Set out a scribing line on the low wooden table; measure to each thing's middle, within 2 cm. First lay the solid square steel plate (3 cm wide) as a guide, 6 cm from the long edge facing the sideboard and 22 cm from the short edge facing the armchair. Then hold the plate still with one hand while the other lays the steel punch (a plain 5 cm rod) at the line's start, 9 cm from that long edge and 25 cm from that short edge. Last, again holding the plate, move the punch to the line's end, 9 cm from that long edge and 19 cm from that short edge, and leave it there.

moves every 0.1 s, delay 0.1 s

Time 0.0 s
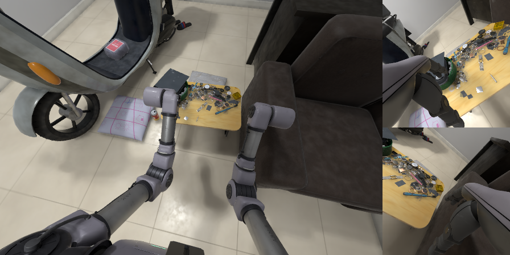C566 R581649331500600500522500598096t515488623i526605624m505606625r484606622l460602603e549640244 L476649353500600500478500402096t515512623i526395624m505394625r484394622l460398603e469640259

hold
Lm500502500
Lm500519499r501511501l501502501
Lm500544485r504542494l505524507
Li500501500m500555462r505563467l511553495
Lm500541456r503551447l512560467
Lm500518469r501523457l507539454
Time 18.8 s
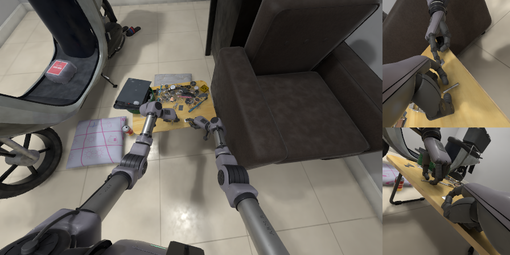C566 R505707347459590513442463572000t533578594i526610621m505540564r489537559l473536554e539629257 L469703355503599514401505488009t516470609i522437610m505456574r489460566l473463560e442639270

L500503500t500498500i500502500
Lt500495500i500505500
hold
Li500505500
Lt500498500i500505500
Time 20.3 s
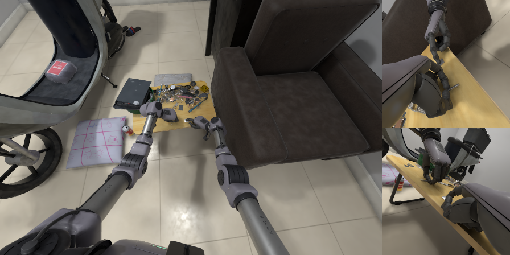C566 R505707347459590514442463572000t533578594i526610621m505540564r489537559l473536554e539629257 L469703355503599514401505488000t515463608i521448609m505456570r489460562l473463557e442639270

Lm500500497r500500497l500500498
hold
Lm500500497r500499498l500500498
L500499499
L500495499500499500500m500499497r500499498l500499498
L502491500500498500500
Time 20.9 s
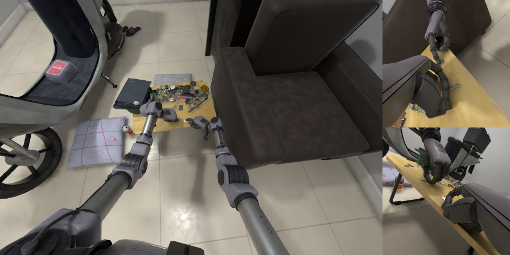C566 R505707347459590514442463572000t533578594i526610621m505540564r489537559l473536554e539629257 L469702355503599514401505488000t515463608i521448609m505456565r488459558l473462554e442639270

L510489506501494500500
L521489512502490499500
L530494516503487499500r500499500l500499499
L533499517503486499500
L527506514503489500500
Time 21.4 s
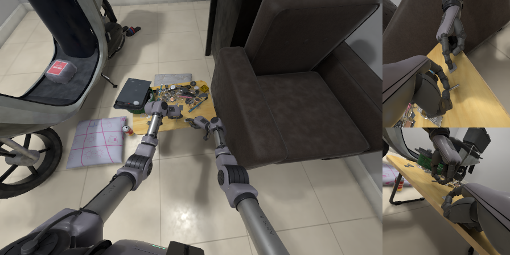C566 R505707347459590514442463572000t533578594i526610621m505540564r489537559l473536554e539629257 L480699361502598517405507471000t515463608i521448609m505455564r488458557l473461552e450638269

L518510509502494500500
L509511504
L502510501
hold
L500503499
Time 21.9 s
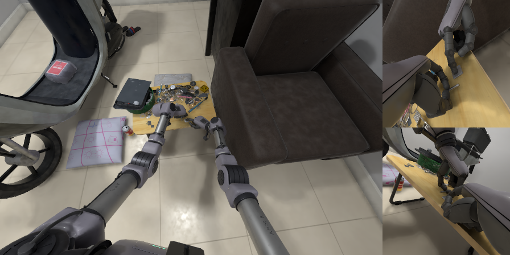C566 R505707347459590514442463572000t533578594i526610621m505540564r489537559l473536554e539629257 L485703364501598519406507466000t515463608i521448609m505455564r488458557l472461552e454636272

L500502499
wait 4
L500501499t501498499i500502499
Lt500499500i500501500
L500500499t500501500i500499500
L500499499
L500497499t500502500i500498500
L500494499t500504500i500494500m500501503r500501502l500501502
L500492499t500506500i501492500m500501506r500501505l500501504
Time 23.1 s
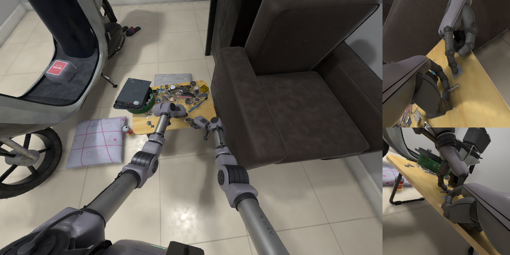C566 R505707347459590514442463572000t533578594i526610621m505540564r489537559l473536554e539629257 L485702364501598519406507466000t515465608i521447609m505455564r488458557l472461552e454636271

L500491499t500504500m500500506r500502506l500501505
L500495499t500501501m500500506r500501505l500501505
L500498499m500500504r500501504
Ll500500502
Ri499495501 Lm500500502l500500501
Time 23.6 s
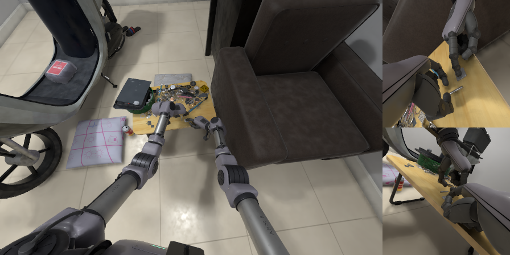C566 R505707347459590514442463572000t533578594i526610621m505540564r489537559l473536554e539629257 L485699364501598519406507466006t515469609i522440609m505456574r489460566l473462559e454637270

Lm500500501
hold
hold
Ri499494502
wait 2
L500503500
Ri499494502 L500507500
L500510500
L500510500
